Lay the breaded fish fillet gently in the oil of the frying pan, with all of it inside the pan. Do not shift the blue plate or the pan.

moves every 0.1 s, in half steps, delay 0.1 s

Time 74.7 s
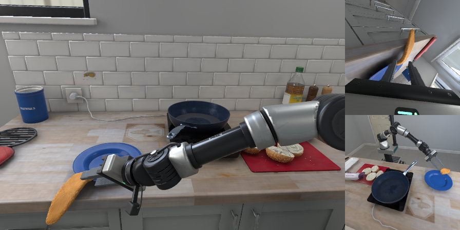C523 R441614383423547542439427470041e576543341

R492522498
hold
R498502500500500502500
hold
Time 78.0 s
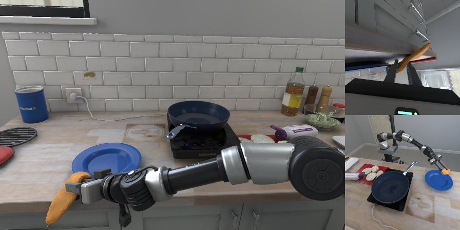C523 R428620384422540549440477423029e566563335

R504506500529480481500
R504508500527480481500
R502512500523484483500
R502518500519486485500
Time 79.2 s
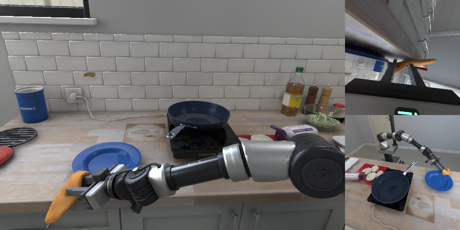C523 R429621386420541545454508411041e566563336

R512526510
R510526508500500492508
R512524510
R510524508500500492508
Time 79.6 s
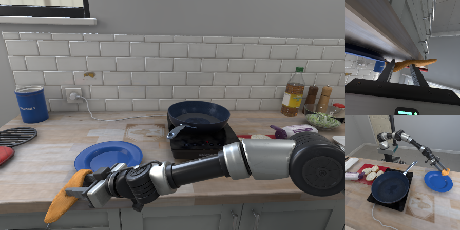C523 R429621387421542544454508411053e566563337

R512524510
R510524510500500492508
hold
hold
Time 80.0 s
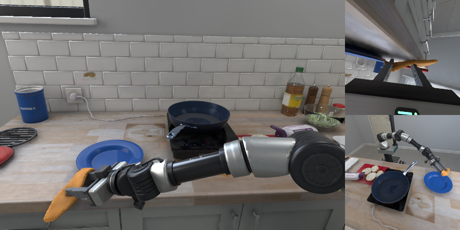C523 R430621388421543544455507411063e567562338

hold
hold
R510526508502502494500
R510528510500502494509
R512528512
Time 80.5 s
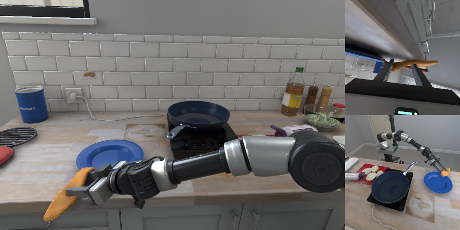C523 R430621388421543543455507411064e567562339

R512528510500502492509
R512528512
R512526512500500492510
R511526514
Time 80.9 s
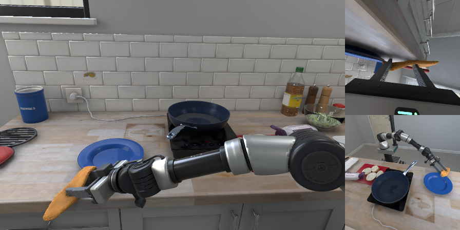C523 R431621389422544544454506411078e567562339

R512526512502500492510
R511526514502502492500
R512526512502502492510
hold
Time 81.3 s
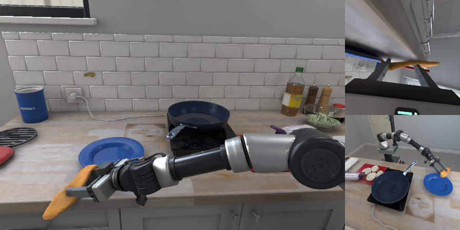C523 R431621390421545543455506411084e568562340

hold
hold
hold
hold
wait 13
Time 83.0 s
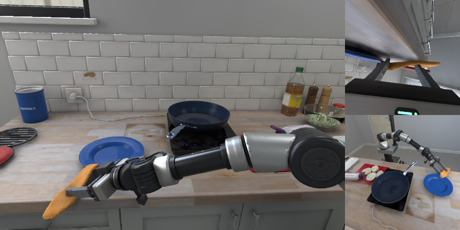C523 R431621391422545543455506411089e568562341

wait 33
R510526510
R511528514504498494512
R513530517
R513530518502498494518
R511530514
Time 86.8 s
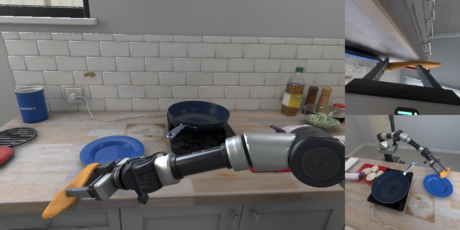C523 R432621392421544542456506411097e568561341

R511532514502498492510
R511532518
R511532518504498494511
R511532518
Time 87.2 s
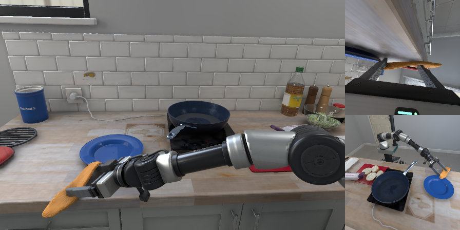C523 R432621393420544541457505410108e569561342

R513532517502498492512
R513532518502498492500
R513532518502498492509
hold
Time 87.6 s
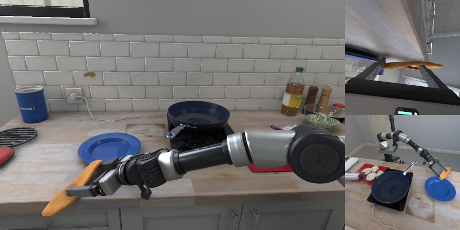C523 R433622395419544539458504409123e569561344

hold
hold
hold
hold
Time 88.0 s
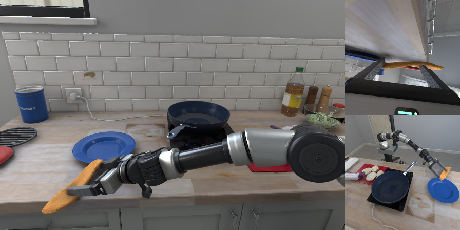C523 R433622396419544539458504409124e569561344

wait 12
R510532508
hold
hold
hold
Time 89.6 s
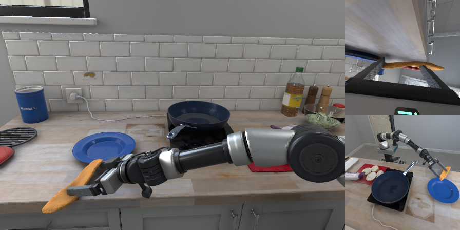C523 R433621396419544539458504409124e569561344

R508530502
R506530498504500494490
R504528492504500496490
R500528488502500496490
R502526488502502496495
R501526484502502496490
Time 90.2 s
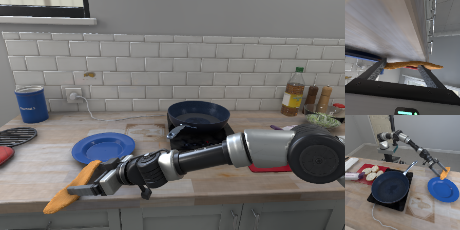C523 R432621395419543540458504409111e569561343

R501524484
R501522484502502498490
R499522482
R501518486500502498490
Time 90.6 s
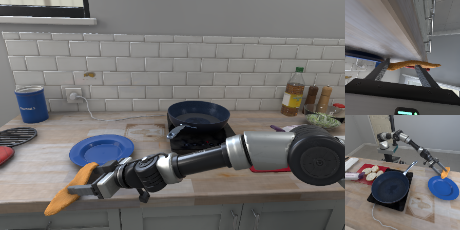C523 R431621392419542540457504410089e568561341

R501510486496502500500
R504502490494504500500
R504502494494502500500
R504502494
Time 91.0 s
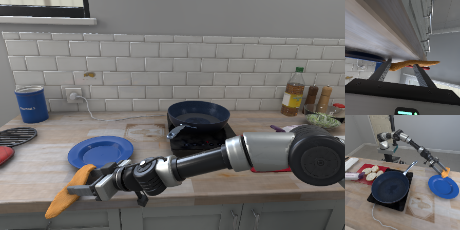C523 R431621391419541541455501411078e568560341

hold
R502504498500500498503
R502504498500500498503
hold
